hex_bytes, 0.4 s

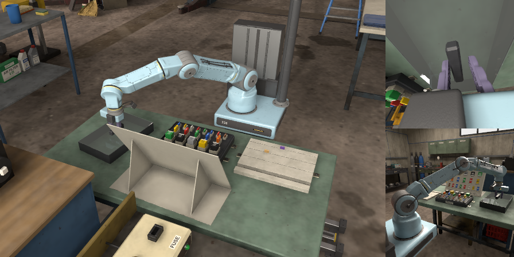R -332 882 1317, 0 100 1, -84 0 54, 33. Base. Camera 941, 0 56 83, 100 1 0

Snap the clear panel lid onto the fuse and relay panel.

7FF7FF810800800800FFF800800800
